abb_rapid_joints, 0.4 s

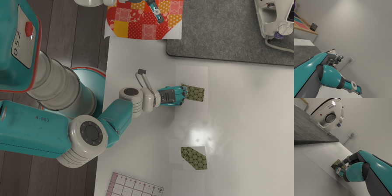R joints 56 15 -116 59 139 45 -27, 413 -20 16, 45 32 -83, 87 3 49, 0, tips 10 26 81, 11 36 82, 4 29 44, -6 27 40, -14 27 36. L joints 21 30 -38 142 -28 -68 145, 362 66 330, 75 -65 6, -66 -75 7, 63, tips 10 8 81, 14 -69 82, 3 -70 83, -8 -70 80, -19 -69 68. Torso joints 378. Camera 333 -191 845, -2 17 -99, 100 7 0
T_ROB_R: MoveAbsJ [55.6,14.6,-116.4,58.8,139.0,44.6,-27.4], vmax, fine, tool0;
T_ROB_R: g_MoveTo 0.0;
T_ROB_R: Set_thumb [10.3,26.4,80.8];
T_ROB_R: Set_index [10.9,36.0,81.5];
T_ROB_R: Set_middle [4.4,28.7,44.4];
T_ROB_R: Set_ring [-6.4,27.4,39.7];
T_ROB_R: Set_little [-14.3,27.1,35.8];
T_ROB_L: MoveAbsJ [21.1,30.2,-38.2,141.7,-27.9,-67.6,144.7], vmax, fine, tool0;
T_ROB_L: g_MoveTo 63.4;
T_ROB_L: Set_thumb [9.9,7.6,81.3];
T_ROB_L: Set_index [13.9,-69.4,82.1];
T_ROB_L: Set_middle [2.6,-69.7,82.7];
T_ROB_L: Set_ring [-8.3,-70.2,80.2];
T_ROB_L: Set_little [-18.6,-68.7,67.6];
Set_torso [378.1];

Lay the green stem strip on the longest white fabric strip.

T_ROB_R: MoveAbsJ [57.2,16.4,-116.0,62.9,141.1,45.4,-30.3], vmax, fine, tool0;
T_ROB_R: g_MoveTo 12.8;
T_ROB_R: Set_thumb [10.3,15.2,81.8];
T_ROB_R: Set_index [9.9,46.1,82.5];
T_ROB_R: Set_middle [4.4,30.0,47.3];
T_ROB_R: Set_ring [-6.3,26.4,43.0];
T_ROB_R: Set_little [-14.4,25.3,39.7];
